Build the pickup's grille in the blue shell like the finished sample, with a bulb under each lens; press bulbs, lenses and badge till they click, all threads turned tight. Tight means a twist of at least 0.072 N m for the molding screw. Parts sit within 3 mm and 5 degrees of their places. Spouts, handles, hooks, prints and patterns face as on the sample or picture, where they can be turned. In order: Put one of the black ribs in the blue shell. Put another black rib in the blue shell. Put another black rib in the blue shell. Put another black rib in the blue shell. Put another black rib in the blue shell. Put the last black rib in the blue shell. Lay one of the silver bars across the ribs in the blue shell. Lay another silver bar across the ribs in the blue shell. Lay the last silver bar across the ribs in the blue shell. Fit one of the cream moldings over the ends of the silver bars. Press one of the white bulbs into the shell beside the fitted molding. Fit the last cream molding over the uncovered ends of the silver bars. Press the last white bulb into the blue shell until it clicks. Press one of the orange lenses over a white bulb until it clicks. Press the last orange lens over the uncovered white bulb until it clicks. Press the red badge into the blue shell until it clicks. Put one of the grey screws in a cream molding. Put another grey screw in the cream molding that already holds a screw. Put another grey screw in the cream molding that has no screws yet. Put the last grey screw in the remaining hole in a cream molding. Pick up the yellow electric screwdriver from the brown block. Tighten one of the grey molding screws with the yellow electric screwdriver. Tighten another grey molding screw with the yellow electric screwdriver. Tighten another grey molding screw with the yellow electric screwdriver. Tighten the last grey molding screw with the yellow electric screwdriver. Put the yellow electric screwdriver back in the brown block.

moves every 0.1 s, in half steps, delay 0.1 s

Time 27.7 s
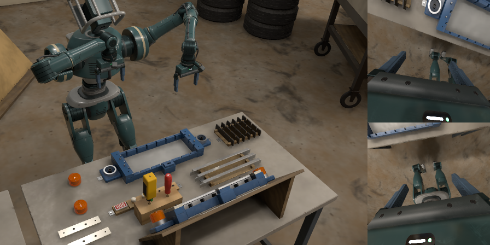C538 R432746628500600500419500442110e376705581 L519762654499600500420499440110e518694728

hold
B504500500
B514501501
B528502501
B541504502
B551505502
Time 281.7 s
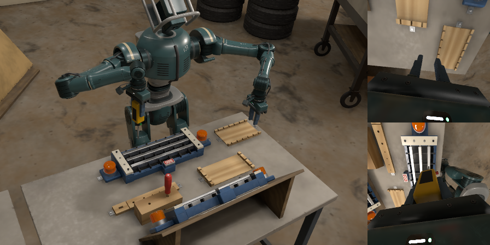C538 R464758588499600500430499572042e392724586 L602783619500600500458500591030e620725693

R407514471
R421522476
R451526486e468500558
R478524494e486506525
R498516497
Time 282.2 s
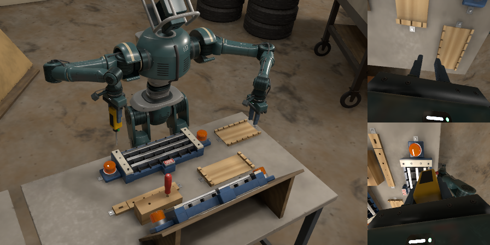C538 R441763582499600501430499572042e375723611 L602783619500600500458500591030e620726693

R502506499
hold
hold
hold
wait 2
R504510499
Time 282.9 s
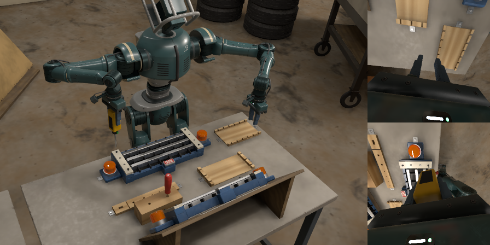C538 R441765581499600500430499572042e375723611 L602783619500600500458500591030e620726693

R507522500
R506524501
R503518500
R500514500
R498514501
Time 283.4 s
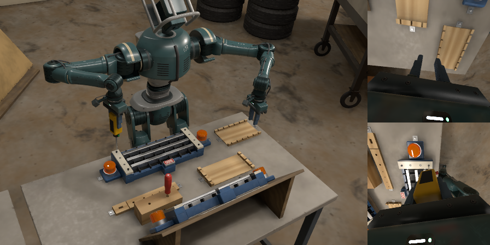C538 R442770581499600500430499572042e375723610 L602783619500600500458500591030e620726693

R500514500
R500514500
R500518500
R500520500
hold
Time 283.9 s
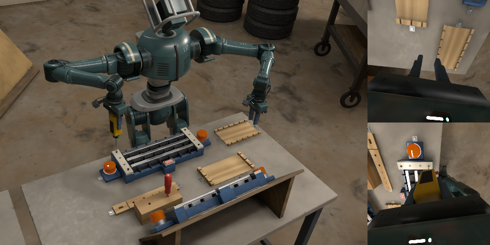C538 R442771581498600500430499572042e375723611 L602783620500600500458500591030e620726693

hold
R500522500
hold
hold
hold
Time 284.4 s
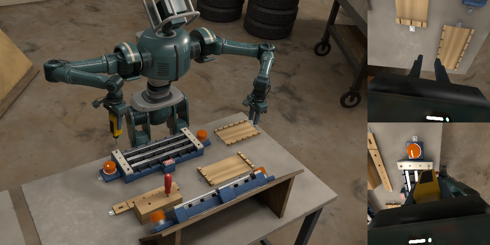C538 R442771582498600500430499572042e375723611 L602783620500600500458500591030e620726693

hold
hold
R499522498
hold
hold
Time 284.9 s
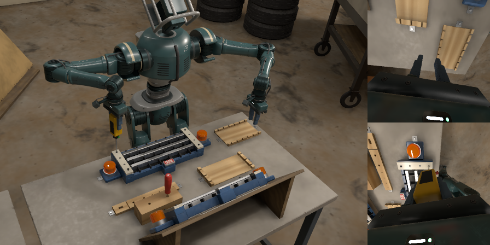C538 R442771581498600500430499572042e375723610 L602783620500600500458500591030e620726693

R500522500
hold
hold
hold
hold
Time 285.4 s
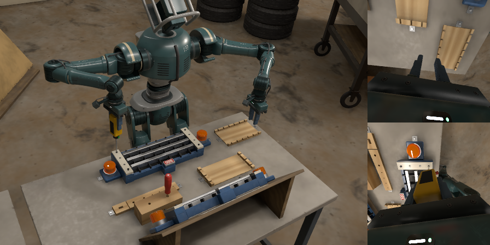C538 R442772581498600500430499572042e375723610 L602783620500600500458500591030e620726693

R500522500
hold
hold
hold
R499522498
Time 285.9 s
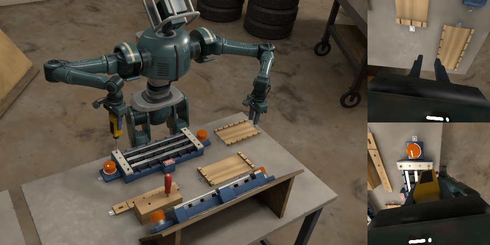C538 R442772582498600500430499572042e375723610 L602783620500600500458500591030e620726693

hold
hold
R500520500500502497500
hold
hold
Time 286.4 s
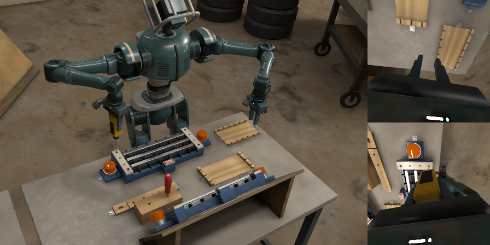C538 R442772581498600500429499571042e375723611 L602783619500600500458500591030e620726693

hold
hold
R500518500
R500516500
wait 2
R502508499502500499500
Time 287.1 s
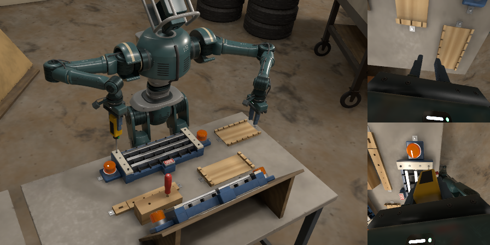C538 R442772582498600500430499571042e375723611 L602783619500600500458500591030e620726693

R502502499502496499500
R500498500502488499500
R500494500500482497500
R500484500500486497500
R503474498
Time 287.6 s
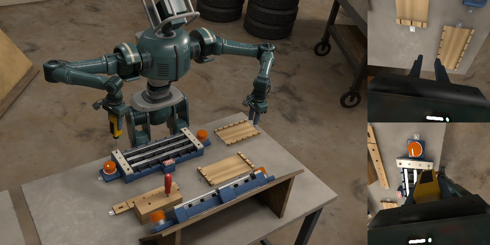C538 R442772581499600500423499564042e375723611 L602783619500600500458500591030e620726693

R509460486500500500500
R518450470
R531454448
R541468431
R547482422
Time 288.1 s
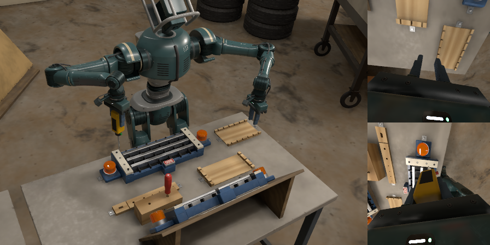C538 R447761573499600501423499564042e379723603 L602783619500600500458500591030e620726693

R549494420
R544508428
R535518440e538504460
R520520463e519500479
R508518487e504500495
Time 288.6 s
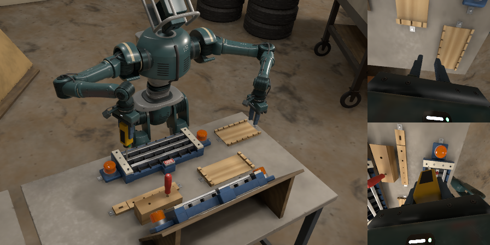C538 R458762555499600501423499564042e392725586 L602783619500600500458500591030e620725693

R502512499e496502501
R500506500
hold
hold
hold
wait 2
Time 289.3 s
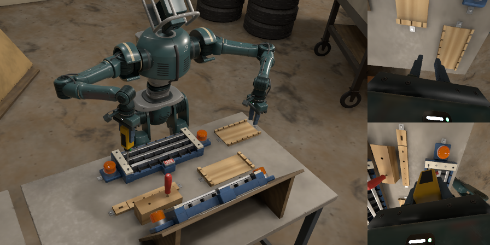C538 R458765554499600500423499564042e393726585 L602783619500600500458500591030e620725693

R501512502
R501524502
R500524500
R500518500
R500514500
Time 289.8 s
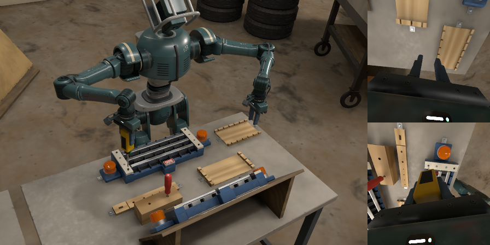C538 R458769554499600500423499564042e392726586 L602783619500600500458500591030e620725693

R500514500
R500514500
R501516502
R500518500
R500520500
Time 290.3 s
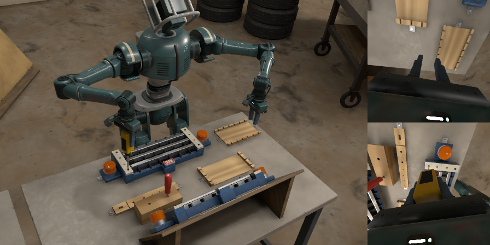C538 R458771554499600500423499564042e392727586 L602783620500600500458500591030e620725693

R500522500
hold
hold
R499522498
hold
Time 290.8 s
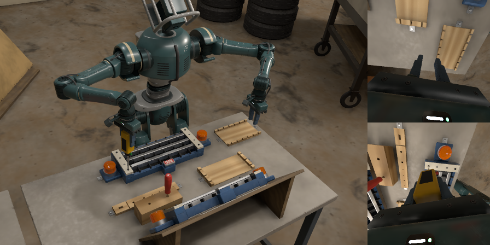C538 R458771554499600500423499564042e392727586 L602783620500600500458500591030e620726693

hold
R500522500
hold
hold
hold
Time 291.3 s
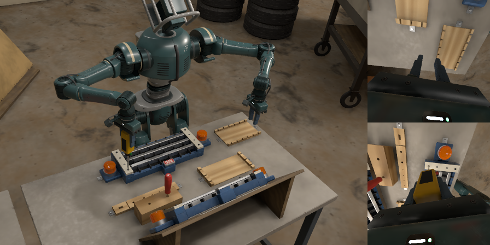C538 R458771554499600500423499564042e392727586 L602783620500600500458500591030e620726693

R500522500
hold
hold
R499522498
hold
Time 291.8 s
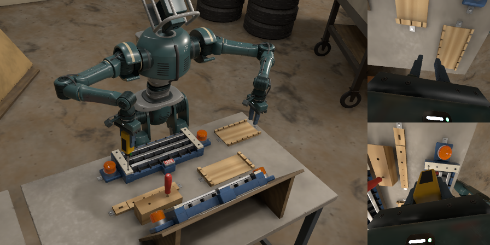C538 R458772554499600500423499564042e392727586 L602783620500600500458500591030e620725693

hold
R498522501
hold
R500522500
hold
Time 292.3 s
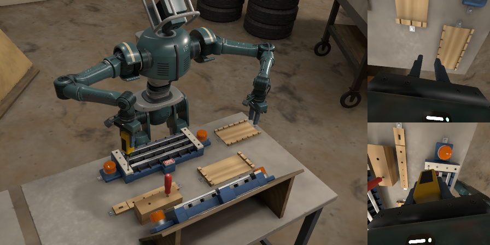C538 R458772554499600500423499564042e392727586 L602783620500600500458500591030e620725693

R499522498
hold
hold
R500520500
hold
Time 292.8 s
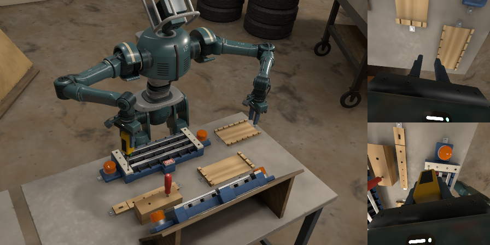C538 R458772554499600500422499563042e392727586 L602783620500600500458500591030e620726693

hold
hold
hold
R497518500
hold
R498516501
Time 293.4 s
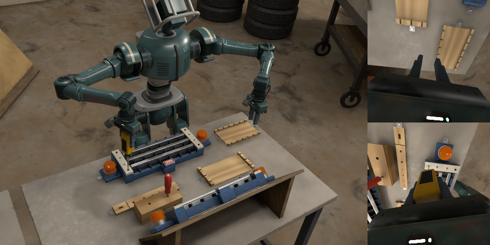C538 R458772554499600500422499563042e392727586 L602783620500600500458500591030e620725693

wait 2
R499510498502500499500
R499502498502496499500
R500498500502488499500
R500494500500482500500
R500480500
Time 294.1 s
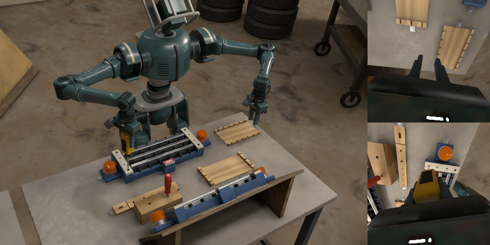C538 R458772554499600500419499558042e392727586 L602783619500600500458500591030e620726693

R504466495500498500500
R516452474500510500500
R531446448500518500500
R545454423500522500500
R553472410498522501500e577490446
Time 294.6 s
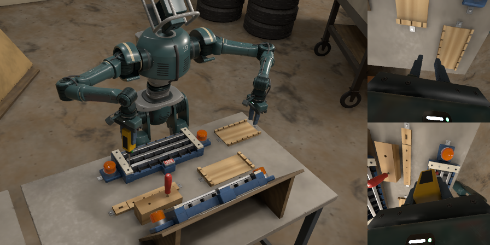C538 R461763548499600500421499561042e397726582 L602783619500600500458500591030e620725693

R556486403497522500500e582490450
R557492402497522500500e588490458 Le502500499
R557498402497524500500e595492461
R557502402498524501500e603488468 Le503506500
R554514407497522500500
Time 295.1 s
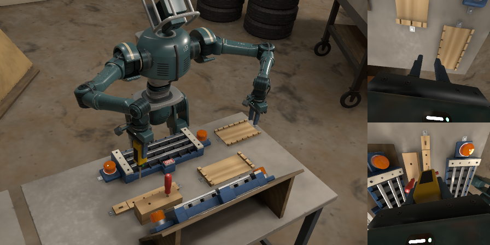C538 R477759520499600500437499577042e426723567 L602783619500600500458500591030e620725693

R546524420497520500500
R528528447497514500500
R512526476497508500500
R501518494
R499508498
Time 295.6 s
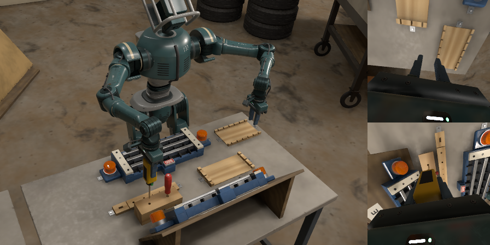C538 R485765506499600499447500585042e441723565 L602783619500600500458500591030e620726693

hold
hold
hold
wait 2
R501508502
R501516502
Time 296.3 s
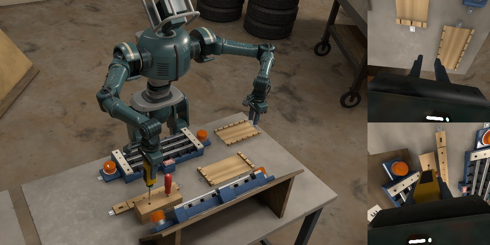C538 R485766506499600499447500585042e440724565 L602783619500600500458500591030e620726693

R501520502
R500518500
R500522500
R500528500
R500538500
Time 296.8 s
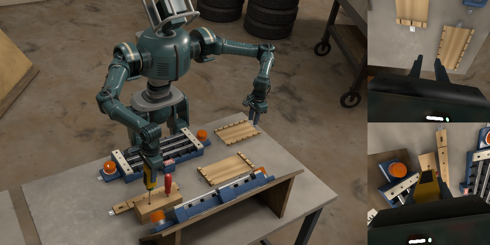C538 R485772506499600499447500585042e440726565 L602783619500600500458500591030e620726693

R500544500
R500548500
R498544501
R500534500
R500520500
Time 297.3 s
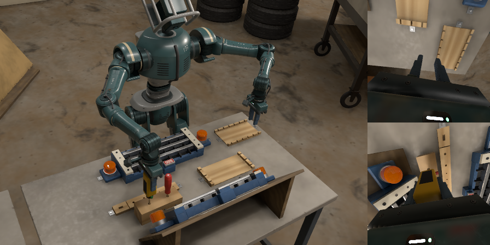C538 R485784506499600499447501585042e439732566 L602783619500600500458500591030e620726693

R500508500
hold
hold
R500500500500500500520
hold
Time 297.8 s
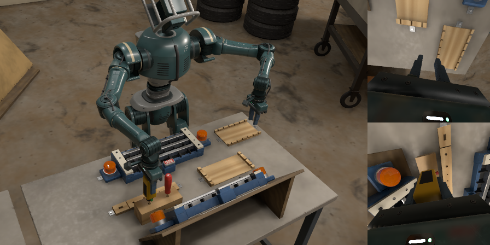C538 R485786506499600499447500585042e440733566 L602783619500600500458500591030e620726693

hold
hold
hold
hold
R498492501
R498478501
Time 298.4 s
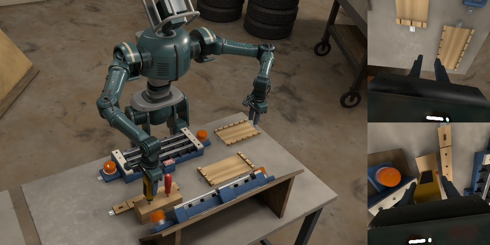C538 R484786506499600499447500585062e439733566 L602783619500600500458500591030e620726693

R500456500
R502432499
R500416500
R500410500
R500422500
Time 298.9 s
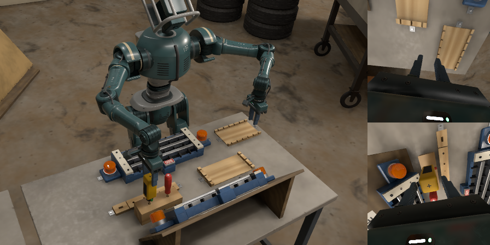C538 R484771506499600499447501585062e440727565 L602783619500600500458500591030e620726693

R500444500
R498470501
R500488500
hold
hold
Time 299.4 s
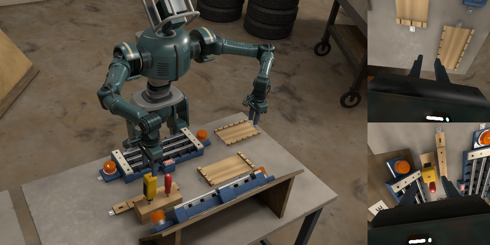C538 R484760506499600499447500585062e442721565 L602783619500600500458500591030e620726693

hold
hold
hold
hold
hold
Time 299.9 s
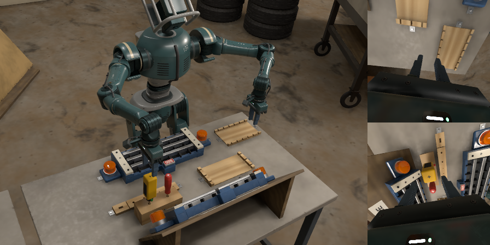C538 R484760506499600499447500585062e442721565 L602783619500600500458500591030e620726693

hold
hold
hold
hold
hold
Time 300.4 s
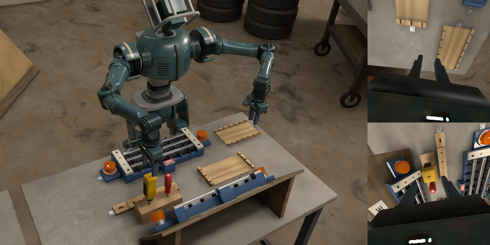C538 R484760506499600499447500585062e442721565 L602783619500600500458500591030e620726693

done
